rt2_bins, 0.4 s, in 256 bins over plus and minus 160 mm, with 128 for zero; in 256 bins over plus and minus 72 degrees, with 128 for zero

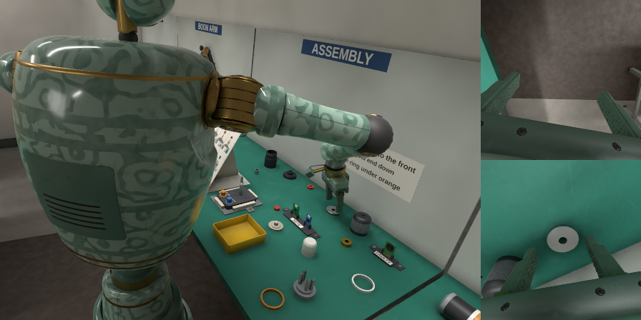R 430 -525 43, 9 -18 -98, 91 41 1, 68. L 401 400 180, 0 1 -100, -42 91 1, 110. Base. Camera -535 -384 623, 88 19 -44, 25 -97 8

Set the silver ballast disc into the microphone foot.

0 132 126 111 128 128 128 98 128 128 128 128 128 128 0 128 128 128
